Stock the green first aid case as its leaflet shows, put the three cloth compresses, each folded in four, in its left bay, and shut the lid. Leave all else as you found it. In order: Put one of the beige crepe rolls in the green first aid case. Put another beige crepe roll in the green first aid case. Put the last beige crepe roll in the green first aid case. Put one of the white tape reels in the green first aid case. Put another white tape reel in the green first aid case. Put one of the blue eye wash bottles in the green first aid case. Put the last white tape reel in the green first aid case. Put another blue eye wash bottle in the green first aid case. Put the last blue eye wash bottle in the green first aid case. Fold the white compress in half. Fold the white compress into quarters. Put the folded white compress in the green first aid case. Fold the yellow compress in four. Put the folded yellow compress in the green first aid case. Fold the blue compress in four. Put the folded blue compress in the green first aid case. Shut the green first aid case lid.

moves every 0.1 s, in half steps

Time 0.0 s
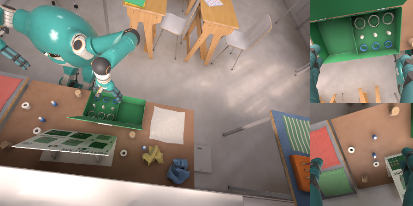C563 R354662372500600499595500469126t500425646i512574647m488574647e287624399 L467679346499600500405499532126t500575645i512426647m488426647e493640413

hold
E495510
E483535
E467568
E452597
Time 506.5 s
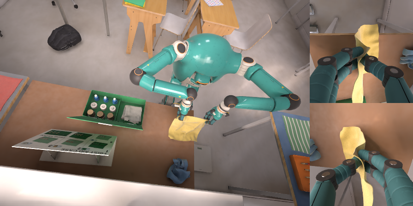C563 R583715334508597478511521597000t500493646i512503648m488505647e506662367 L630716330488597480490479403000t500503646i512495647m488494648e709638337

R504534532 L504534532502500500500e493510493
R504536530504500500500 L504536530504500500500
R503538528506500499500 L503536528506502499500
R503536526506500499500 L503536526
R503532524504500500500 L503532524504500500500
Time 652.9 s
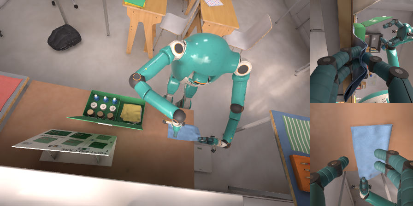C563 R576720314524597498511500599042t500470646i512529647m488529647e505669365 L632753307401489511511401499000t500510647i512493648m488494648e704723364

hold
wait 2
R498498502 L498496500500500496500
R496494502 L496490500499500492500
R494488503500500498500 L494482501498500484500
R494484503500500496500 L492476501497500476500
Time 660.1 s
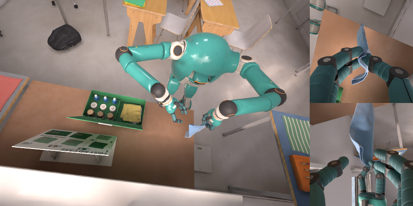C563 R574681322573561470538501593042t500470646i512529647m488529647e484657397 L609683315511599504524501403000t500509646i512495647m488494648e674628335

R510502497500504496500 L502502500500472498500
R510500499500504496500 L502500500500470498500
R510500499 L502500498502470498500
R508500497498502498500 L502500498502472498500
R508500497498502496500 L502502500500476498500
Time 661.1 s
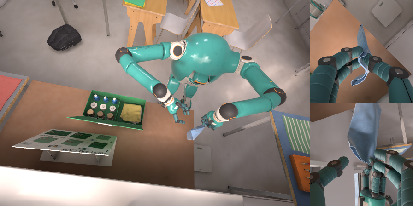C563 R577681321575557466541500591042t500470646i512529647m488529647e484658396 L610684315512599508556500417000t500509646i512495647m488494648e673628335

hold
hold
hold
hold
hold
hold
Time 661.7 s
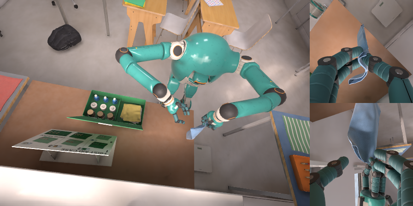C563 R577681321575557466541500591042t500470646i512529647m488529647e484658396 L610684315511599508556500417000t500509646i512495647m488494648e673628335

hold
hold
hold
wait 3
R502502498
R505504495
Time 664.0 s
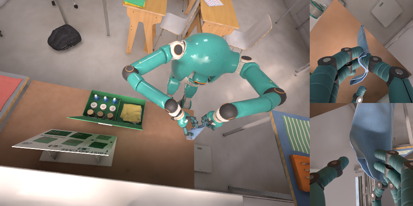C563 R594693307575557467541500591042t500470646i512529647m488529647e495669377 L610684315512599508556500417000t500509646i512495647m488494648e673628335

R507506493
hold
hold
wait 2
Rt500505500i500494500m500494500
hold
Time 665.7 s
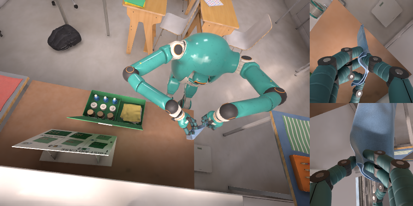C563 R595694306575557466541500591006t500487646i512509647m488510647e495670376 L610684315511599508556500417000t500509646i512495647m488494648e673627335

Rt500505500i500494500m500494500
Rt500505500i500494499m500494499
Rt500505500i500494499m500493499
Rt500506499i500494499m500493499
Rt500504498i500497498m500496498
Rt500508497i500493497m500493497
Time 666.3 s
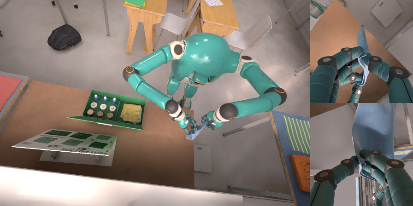C563 R595694306575557466541500591000t500490647i512505648m488507648e495670376 L610684315511599508556500417000t500509646i512495647m488494648e673627335

R500502500t500510496i500492497m500491496
Rt500510496
Ri500492497
hold
hold
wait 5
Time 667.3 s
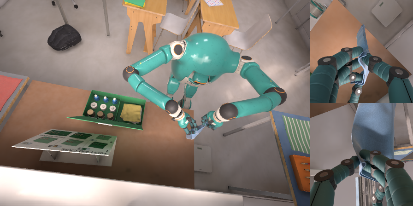C563 R595694306575557466541500591000t500490647i512505648m488507648e495670376 L610684315511599508556500417000t500509646i512495647m488494648e673627335

R500498500500500504500 L502500500500502500500
R500496500501498506500 L502500498498506502500
R502494500503496508500 L504500498499510504500
R502494502505494511500 L505500495499514504500
R502492502506492515500 L505500493497518506500
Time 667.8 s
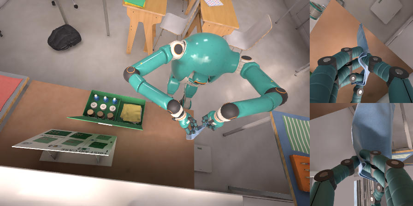C563 R595693307572563470538501592000t500490647i512505648m488506648e497668373 L611684314510599506550501413000t500509646i512495647m488494648e675628335

R500492502508490517500 L505500493497520506500
R502490502508490517500 L505500493497520506500
R502490502506492517500 L505502493497520508500
R502490502506492517500 L505502493497520508500
R502490502506490517500 L507500493497518508500
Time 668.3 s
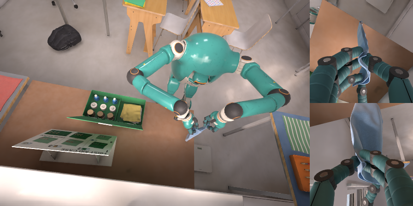C563 R595691307563575480530501595000t500490647i512505648m488506648e502663367 L612684312503600502532501405000t500509646i512495647m488494648e681629335

R504490501506490517500 L507500493497520506500
R504490501506492517500 L505500491497520506500
R504490500504492518500 L505502493499520508500
R504490500504492518500 L505502493499520508500
R506490501504492520500 L507502493499520506500
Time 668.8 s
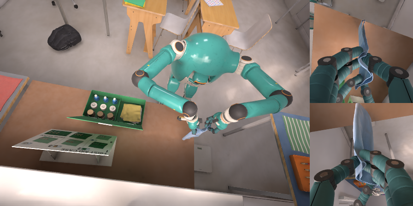C563 R596688308551585488522501598000t500490647i512505648m488506648e510658360 L613684310496600500514500401000t500509646i512495647m488494648e686631335

R506490501504492520500 L505502493501520506500
R506490501504490518500 L505502493501520508500
R504490501504490518500 L507500491499518508500
R506492501502492518500 L507500493499518506500
R506492501502494516500 L505502495499518506500
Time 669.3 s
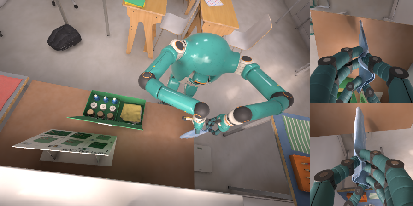C563 R597686308536593494514501599000t500490647i512505648m488506648e518652355 L615685308490600501495500400000t500509646i512495647m488494648e690633334

R502494502503496510500 L503502496500512504500
R502496500501496506500 L501500496500506502500
hold
hold
hold
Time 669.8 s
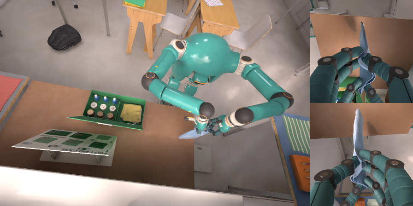C563 R597685308530595496511501599000t500490647i512505648m488506648e521650353 L615685307488599501489500401000t500509646i512495647m488494648e691634334

hold
hold
hold
hold
hold
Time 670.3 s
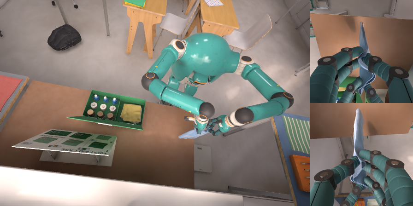C563 R598685309530595496511501599000t500490647i512505648m488506648e521650353 L615685307488599501489500401000t500509646i512495647m488494648e691634334

hold
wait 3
R500496500 L500498500
R498494500 L502496500
R498490500500500502500 L502490500
R498486500502500504500 L502486500
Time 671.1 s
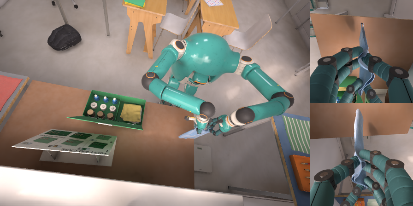C563 R597684309529595496511500599000t500490647i512505648m488506648e521650353 L616683307488599501489500401000t500509646i512495647m488494648e691634335

R498484502502500504500e506480499 L504484500
R498484500500500504500 L504486500
R498488500 L502488500
R498492500 L500492500
hold
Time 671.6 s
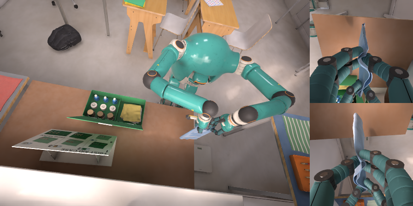C563 R597680309527596497511500599000t500490647i512505648m488506648e522646353 L616680307488599501489500401000t500509646i512495647m488494648e692632335

hold
hold
hold
R500496500 L500494500
R500480502498500502500e509512495 L500478502e500492502
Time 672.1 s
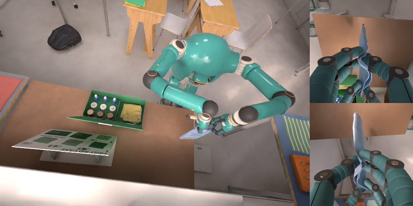C563 R596680309527596497511500599000t500490647i512505648m488506648e522646353 L616679307488599501489500401000t500509646i512495647m488494648e692632335

R502458502e518512496 L500458502498502500500e499480504
R502444502498500500500e520494502 L500444502496500500500e497468510
R500440502498500500500e521480505 L500442502e494462513
R498454502e519478510 L500454502500500500500e494464513
R500464500e518476514 L500462500e492466517
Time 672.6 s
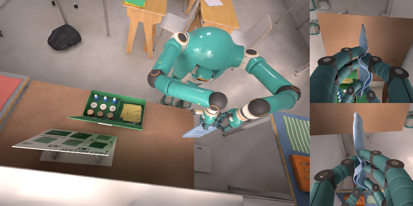C563 R596665309527596495511502599000t500490647i512505648m488506648e528644354 L616665308488599499489498401000t500509646i512495647m488494648e690624338

R500470500e520476518 L502468498e490468519
R500486498502500500500e523482521 L500486498502500500500e489474522
R500508496504500500500e520504512 L500508496504500500500e489496511
R500514496e510514501 L500514498
L502512498
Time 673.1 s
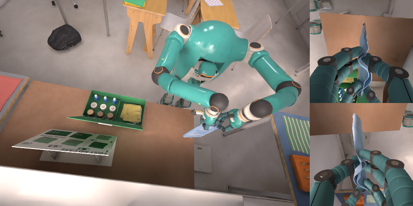C563 R596664309527596497511500599000t500490647i512505648m488506648e533642357 L616664307488599502489501401000t500509646i512495647m488494648e688620341

hold
hold
hold
R500500500 L500500500
hold
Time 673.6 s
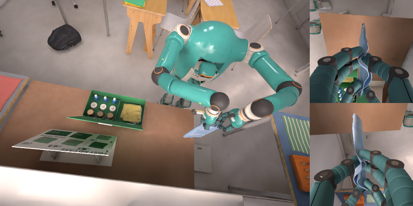C563 R597663309527596497511501599000t500490647i512505648m488506648e532642357 L616663307488599501489500401000t500509646i512495647m488494648e688620341

hold
hold
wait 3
B500499500
B500497500
B499494500
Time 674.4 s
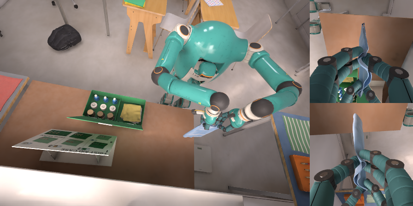C563 R596663309527596496511501599000t500490647i512505648m488506648e532642357 L616663307488599501489500401000t500509646i512495647m488494648e688620341

B499491500
B499488500
B499485500
B498482500
B498479500
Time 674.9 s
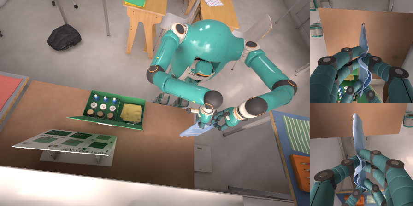C563 R589663310527596496511501599000t500490647i512505648m488506648e525642359 L609663309488599501489500401000t500509646i512495647m488494648e681620343

B497477500
B497475500
B497472500
B497470500
B497468500
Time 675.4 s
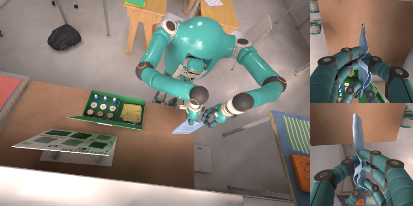C563 R575663313527596496511501599000t500490647i512505648m488506648e511642362 L595663312488599501489500401000t500509646i512495647m488494648e667620346

B497466500
B497465500
B496464500
B496463500
B496462500
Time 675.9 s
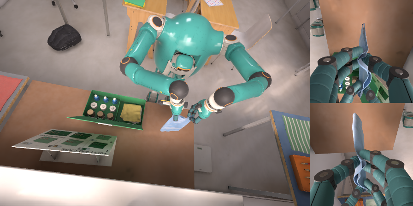C563 R556663318527596496511501599000t500490647i512505648m488506648e491642366 L576663316488599501489500401000t500509646i512495647m488494648e647620350

B496461500
B496461500
B496461500
B496461500
B496462500
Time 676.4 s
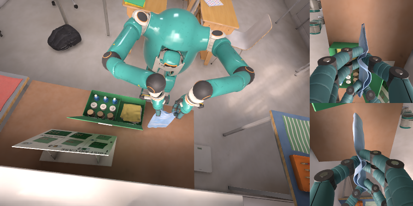C563 R535663322527596496511501599000t500490647i512505648m488506648e470642370 L554663321488599501489500401000t500509646i512495647m488494648e626620355

B496462500
B497463500
B497464500
B497466500
B496468500
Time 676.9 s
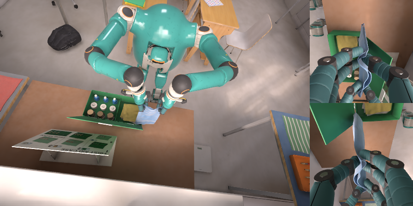C563 R515663326527596496511501599000t500490647i512505648m488506648e451642375 L535663325488599501489500401000t500509646i512495647m488494648e607620359

B496469500
B497471500
B498473500
B498476500
B498479500
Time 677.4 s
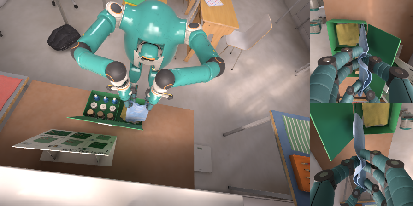C563 R500663330527596496511501599000t500490647i512505648m488506648e435642378 L519663328488599501489500401000t500509646i512495647m488494648e591620362

B498481500
B498483500
B498486500
B499490500
B500493500
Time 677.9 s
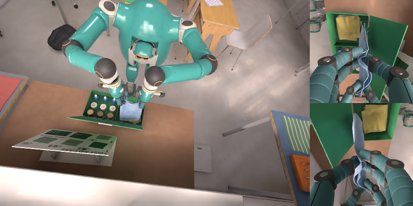C563 R491663332527596496511501599000t500490647i512505648m488506648e427642380 L511663330488599501489500401000t500509646i512495647m488494648e583620364

B500496500
hold
hold
hold
hold
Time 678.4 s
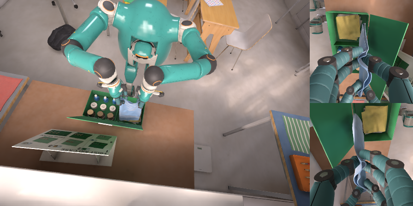C563 R491663332527596496511501599000t500490647i512505648m488506648e426642380 L510663330488599501489500401000t500509646i512495647m488494648e582620364

hold
hold
hold
hold
hold
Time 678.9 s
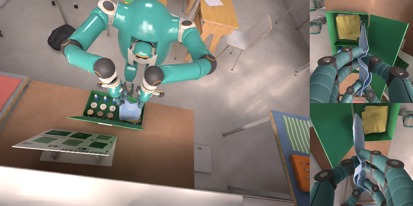C563 R491663332527596496511501599000t500490647i512505648m488506648e426642380 L510663330488599501489500401000t500509646i512495647m488494648e582620364

R500506500 L500506500
R500512500e492496503 L500512500
R502522502e487494506 L502522502
R500530502e489504505 L502530502
R500538504 L502538502
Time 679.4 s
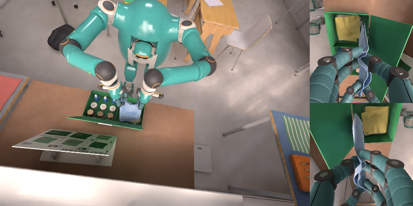C563 R491669332527596496511501599000t500490647i512505648m488506648e424642381 L511668331488599501489499401000t500509646i512495647m488494648e583622364

R502542504 L502542504
R502544502502500500500 L502542504
R502542502 L500542504
R500542504 L500542502
R501542506 L500542504
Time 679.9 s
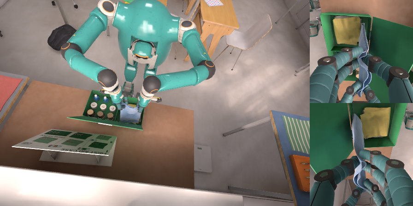C563 R491680333527596497511500599000t500490647i512505648m488506648e423649382 L511680331488599501489500401000t500509646i512495647m488494648e585628363

R501538508498500500500 L501538510
R502532516494500501500 L502530518496500500500
R501522528490500501500 L503522528492500501500
R503516538488500501500 L504514536488500503500
R505512540488500501500 L505512542488500503500
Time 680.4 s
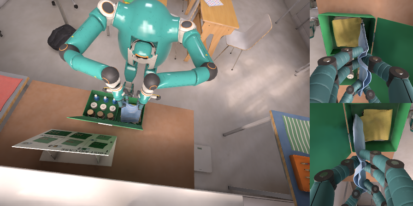C563 R492687340527596490511508599000t500490647i512505648m488506648e418654385 L512687338487599494489493401000t500509646i512495647m488494648e590630364

R507514539490500501500 L505514542488500501500
R505516540490500501500 L505516540490500501500
R505520538492500501500 L505518538492500501500
R504522536492500501500 L503520538492500501500
R504522536492500501500 L504522536492500501500
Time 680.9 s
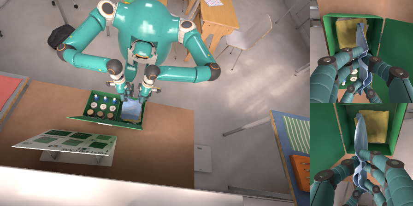C563 R493692350526595481511517598000t500490647i512505648m488506648e412659389 L513692349486598485489483402000t500509646i512495647m488494648e595631365

R504524536494500501500 L504526534494500501500
R504528534494500501500 L504528534496500500500
R504530532 L504528534496500500500
R504528530 L504528532
R504528530 L504528530
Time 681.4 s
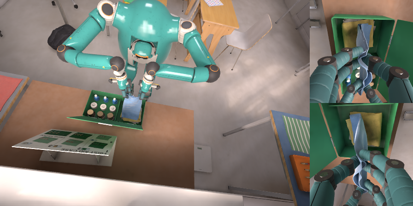C563 R494700359525594478511520597000t500490647i512505648m488506648e410664393 L514700357486597481490479403000t500509646i512495647m488494648e597635365

R504530530 L504530530e498510498
R503532528 L504530530
R503532528 L501530528
R503532528498500500500 L503532526
R503534526 L503534526
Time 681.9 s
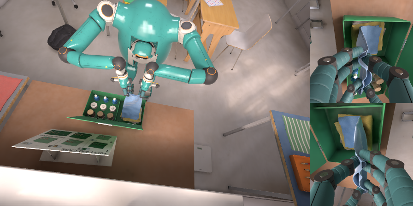C563 R495709366525594477511521597000t500490647i512505648m488506648e408669396 L515708365486597481490479403000t500509646i512495647m488494648e596639365

R503532524 L503532524
R502530520 L502530520
R502522514 L502520514
R501512508 L501512510
R500504504 L500506504
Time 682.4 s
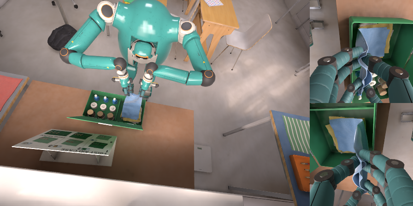C563 R495714370525594477511521597000t500490647i512505648m488506648e408673398 L515714369486597481490479403000t500509646i512495647m488494648e596644365

hold
hold
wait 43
R500504496502500500500 L500502496
R499506492504500500500 L499506492504500500500
R498510484508500499500 L498512484508500499500
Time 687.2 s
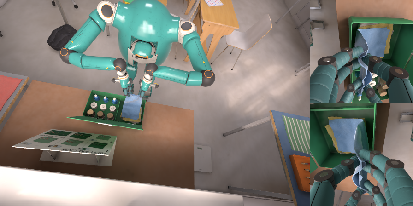C563 R495715370525594478511520597000t500490647i512505648m488506648e408674398 L515715368486597482489481402000t500509646i512495647m488495648e596645365

R495514478512500499500 L495514478512500499500
R495516472514500498500 L495516474514500498500
R496516470514500498500 L496516470514500498500
R496516470514500498500 L496518468514500498500
R496516470514500498500 L496516468514500498500
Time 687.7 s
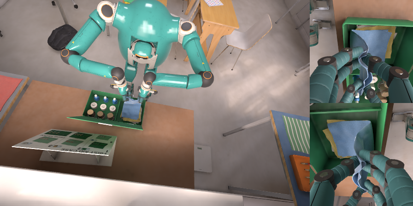C563 R494720363527596490511507599000t500490647i512505648m488506648e410674397 L514719361487599495489493401000t500509646i512495647m488495648e595647365

R494516470514500498500 L496516470512500499500
R496516470512500499500 L496516470512500499500
R497520472510500499500 L499520472512500499500
R497522474510500499500 L499522472510500499500
R497522474510500499500 L497522474510500499500
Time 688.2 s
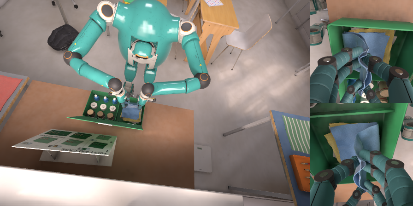C563 R493725355528596502511495599000t500490646i512505648m488506648e414674395 L513724353489599506489505401000t500509646i512495647m488494648e592651364

R497522474510500499500 L497522474510500499500
R495524476510500499500 L499524474510500499500
R497524478510500499500 L497526476508500499500
R498526480508502499500 L498528480508500499500
R498528482508500499500 L498530484508500499500
